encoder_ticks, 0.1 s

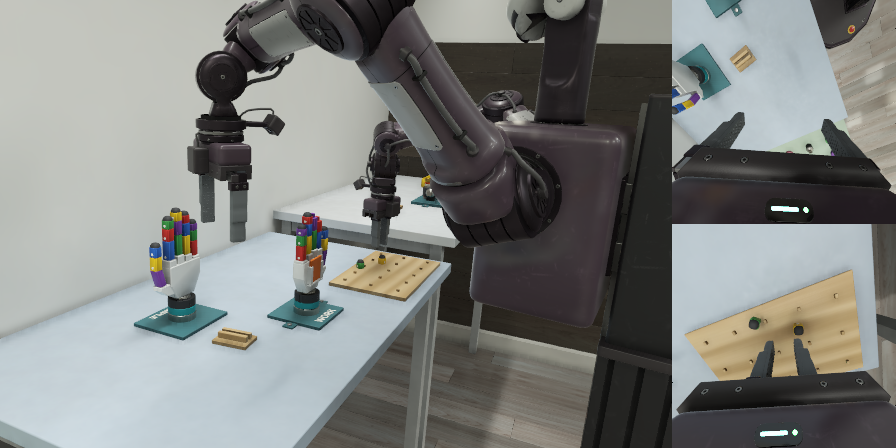R joints 120 49 -134 84 -72 21 -52, 534 -372 80, 0 0 -100, -13 -99 0, 27. L joints 160 43 -147 105 -81 43 -163, 444 309 270, 0 0 -100, -91 41 0, 110. Torso joints 626. Base. Camera -104 860 466, 52 -82 -24, -84 -54 5
3412,2605,523,2998,1234,2291,1456,27,3872,2539,378,3244,1129,2537,190,110,626,0,0,2048

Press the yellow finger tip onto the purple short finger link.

3376,2624,530,2964,1245,2273,1392,27,3872,2540,377,3245,1129,2536,190,110,626,0,0,2048
